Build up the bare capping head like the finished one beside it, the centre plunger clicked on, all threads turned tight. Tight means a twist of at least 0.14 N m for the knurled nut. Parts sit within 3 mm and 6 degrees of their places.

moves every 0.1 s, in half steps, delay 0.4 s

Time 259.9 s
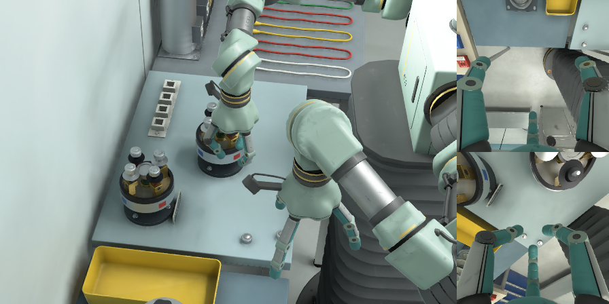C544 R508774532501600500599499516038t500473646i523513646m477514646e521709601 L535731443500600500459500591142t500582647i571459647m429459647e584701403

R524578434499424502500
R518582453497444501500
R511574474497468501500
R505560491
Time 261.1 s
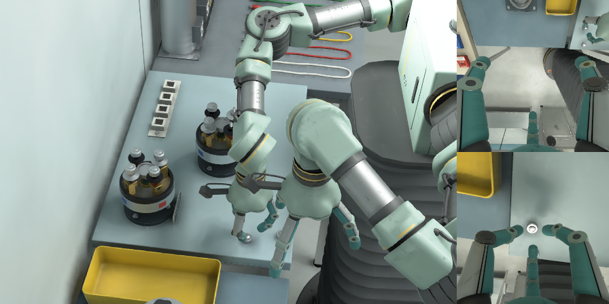C544 R515803508500600500545500590038t500473646i523513646m477514646e524725576 L535731444500600500459500591142t500582647i571459647m429459647e583701403

hold
R499506502t500504500i496498500m504497500
R497526501
R497538501t500504500
R497536501t500504500i496498500m504498500
R499522502t500504500i496498500m504498500
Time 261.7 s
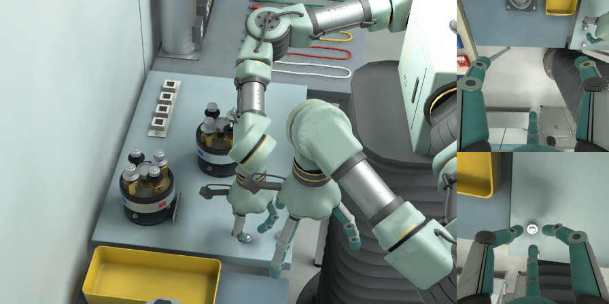C544 R515803508500600500545500589038t500473646i523513646m477514646e524725576 L535731443500600500459500591142t500582647i571459647m429459647e583701403

Rt500504500m504498500
R504502501t500504500i496498500m504497500
Rt500504500i496498500m502499500
Rt500499500i496498500m499500500
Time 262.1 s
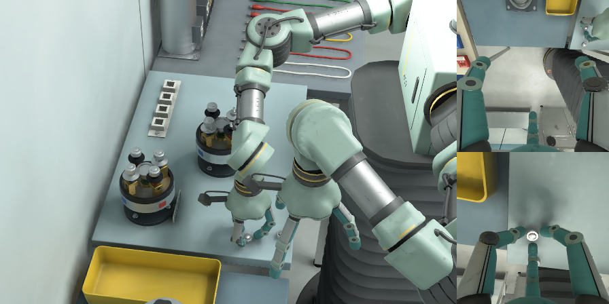C544 R515809508500600500545500589027t500479646i519511646m482511647e525728575 L535731443500600500459500591142t500582647i571459647m429459647e583701403

Rt500503499i496498498m505497498
Rt500508496i491494494m511493494
Rt500513494i486492491m518490490
R501494503t500513494i485492492
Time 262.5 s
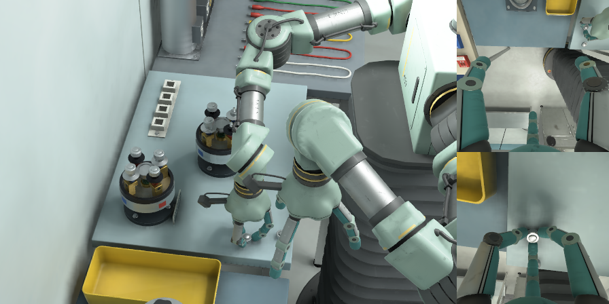C544 R515810508500600500545500589021t500482647i516509647m484510647e525729575 L535731443500600500459500591142t500582647i571459647m429459647e583701403

R501488503
R501478504500498500500m515490491
R500460513500486500500i485492492
R498440525500470500500
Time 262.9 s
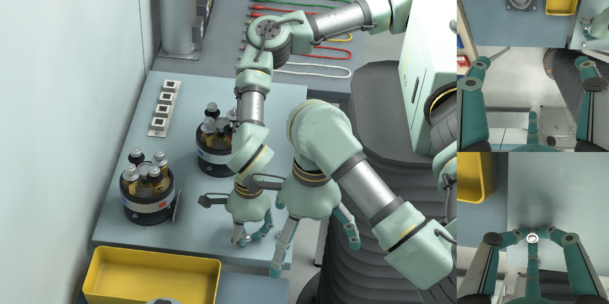C544 R515810508500600500545500589018t500482646i514508646m485509646e525730575 L535731443500600500459500591142t500582647i571459647m429459647e583701403

R493424546500444500500
R492416563500424500500
R489416576500410500500
R490420581500402500500e490432573
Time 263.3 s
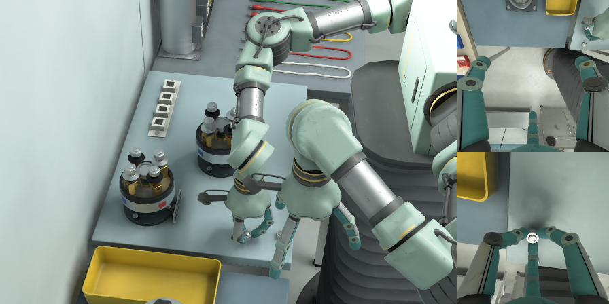C544 R514806508500600500542500591018t500483646i514508646m485509646e525728575 L535731443500600500459500591142t500582647i571459647m429459647e583701403

R489424583500400500500
R489428583500398500500
R486430584500396500500
R486432584500396500500
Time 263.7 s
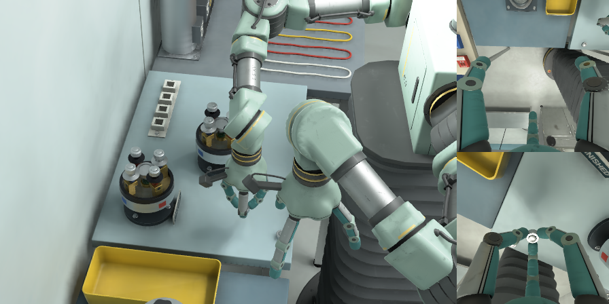C544 R513794518500600500502500600018t500483646i514508646m485509646e522716584 L535731443500600500459500591142t500582647i571459647m429459647e583701403

R486434586500394500500
R488436587500394500500
R488440587500394500500
R488442587501394498500
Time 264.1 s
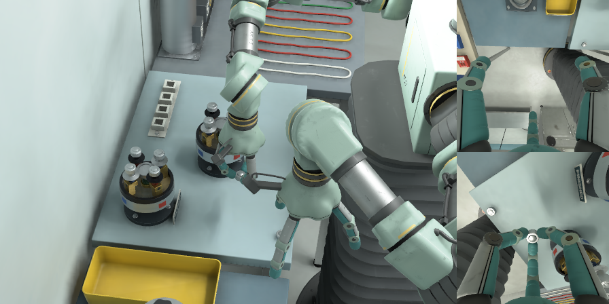C544 R510782531500600500448500585018t500483646i514508646m485509646e522705597 L535731443500600500459500591142t500582647i571459647m429459647e583701403

R486446584500394500500
R487452582502398501500
R491466571500410500500
R493480559502428501500
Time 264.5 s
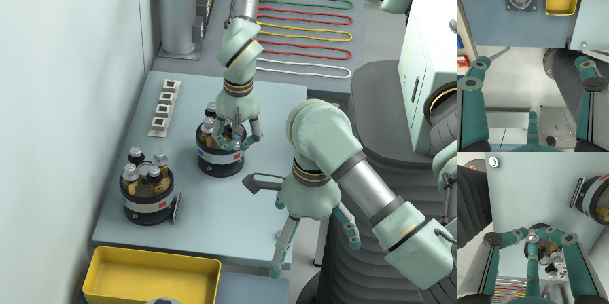C544 R508773545500600499409500542018t500483646i514508646m485509646e524695609 L535731443500600500459500591142t500582647i571459647m429459647e583701403

R495500539500452500500
R499514521500474500500
R501518509
R503516503
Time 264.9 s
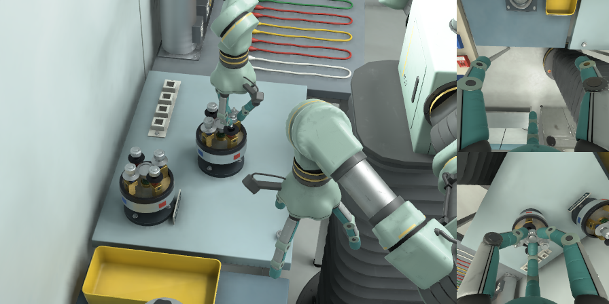C544 R506766556500600500400500494018t500483646i514508646m485509646e529688621 L535731443500600500459500591142t500582647i571459647m429459647e584702403

hold
hold
R501500503
hold
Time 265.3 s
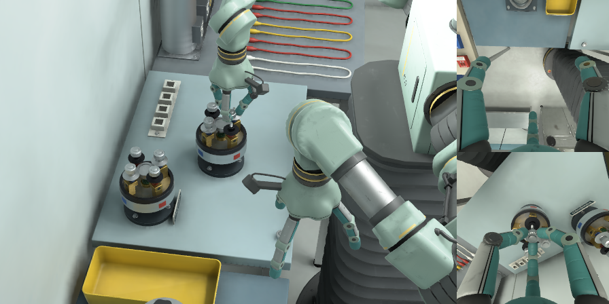C544 R505768561500600500404500473018t500483646i514508646m485509646e530688624 L535731443500600500459500591142t500582647i571459647m429459647e584702403

Rm514490492
hold
hold
hold
R504498501
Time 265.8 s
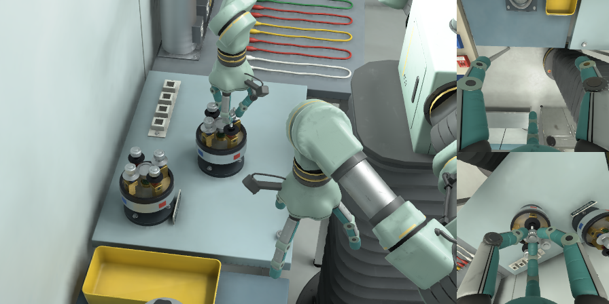C544 R505769561500600500404500473018t500483646i514508646m485509646e529689624 L535731443500600500459500591142t500582647i571459647m429459647e584702403

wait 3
R504506501
R506512502
R506516502
R506514502
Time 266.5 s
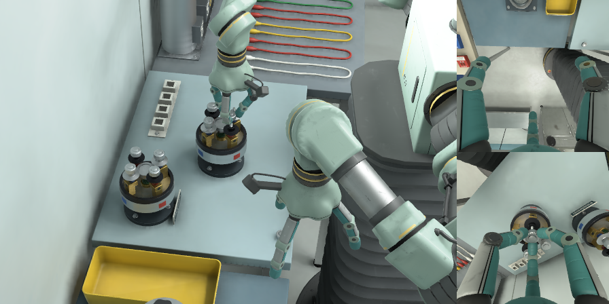C544 R505769561500600500404500473018t500483646i514508646m485508646e529689624 L535731443500600500459500591142t500582647i571459647m429459647e584702403

R504512501
R504512501
hold
R501504503
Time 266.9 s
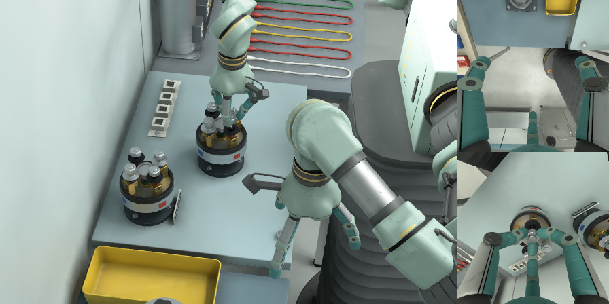C544 R505771561500600500404500473018t500483646i514508646m485508646e529690624 L535731443500600500459500591142t500582647i571459647m429459647e584702403

hold
hold
hold
R504500501
